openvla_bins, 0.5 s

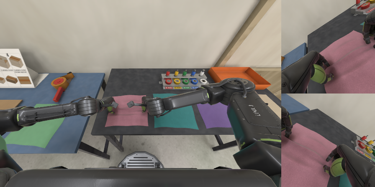R 15 99 595, -15 65 75, -1 -76 66, 5, tips 15 33 124, 16 61 125, 7 44 72, -10 41 64, -21 39 58. L -167 102 592, 16 65 74, -1 75 -66, 12, tips 15 -28 125, 15 -66 125, 6 -44 74, -10 -41 66, -21 -39 59. Base. Head 0 50. Camera 1387, 0 -64 -77

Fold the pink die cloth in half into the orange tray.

128 129 129 128 128 128 0 129 133 126 129 122 126 128 128 124 128 128 124 128 129 125 128 129 129 128 126 128 0 128 125 128 129 134 128 128 128 128 128 128 128 128 128 128 128 128 128 128 128
